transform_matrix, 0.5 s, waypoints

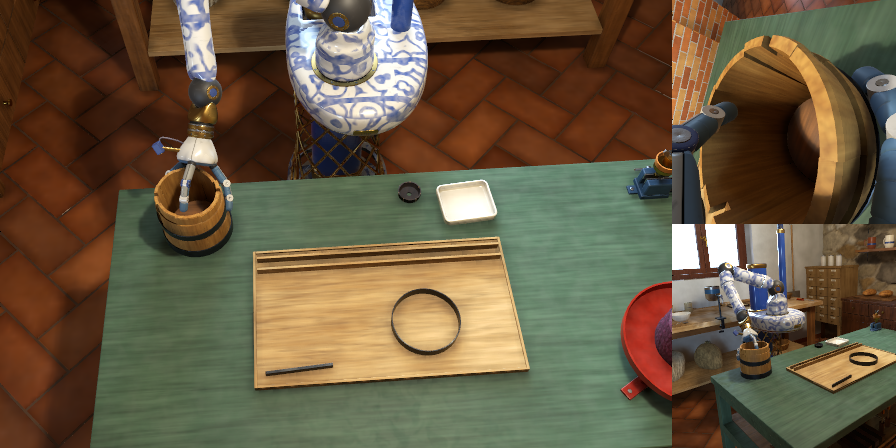R 368 -372 105, 75 -20 -64, -62 15 -77, 134, tips 0 -58 149, 82 22 141, -79 22 142. Base. Camera 1311 -118 1442, -54 4 -84, 8 100 0
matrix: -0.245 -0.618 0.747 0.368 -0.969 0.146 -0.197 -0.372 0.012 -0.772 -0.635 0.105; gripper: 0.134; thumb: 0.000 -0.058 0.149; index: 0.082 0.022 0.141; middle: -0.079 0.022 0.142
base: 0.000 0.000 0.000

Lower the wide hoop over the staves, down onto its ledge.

matrix: -0.248 -0.616 0.748 0.367 -0.969 0.157 -0.192 -0.370 0.001 -0.772 -0.636 0.092; gripper: 0.120; index: 0.035 0.020 0.148; middle: -0.032 0.019 0.148
